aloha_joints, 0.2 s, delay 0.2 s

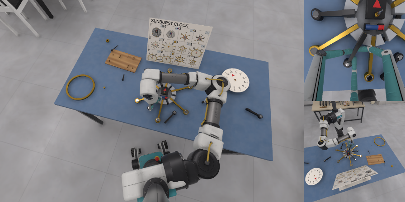R joints 91 38 -82 115 -99 102 41, 455 -97 854, 8 -12 -99, -83 -56 0, 18, tips 0 -11 197, 16 7 199, -15 8 200. Torso joints 257. Base. Camera 139 -19 1755, 35 -8 -93, -22 -98 0
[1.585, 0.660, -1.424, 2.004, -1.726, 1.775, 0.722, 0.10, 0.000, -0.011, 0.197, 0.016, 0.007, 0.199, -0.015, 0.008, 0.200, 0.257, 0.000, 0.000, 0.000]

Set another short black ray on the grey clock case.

[1.574, 0.660, -1.427, 1.992, -1.726, 1.774, 0.760, 0.02, 0.000, -0.004, 0.195, 0.014, 0.000, 0.197, -0.013, 0.001, 0.198, 0.257, 0.000, 0.000, 0.000]
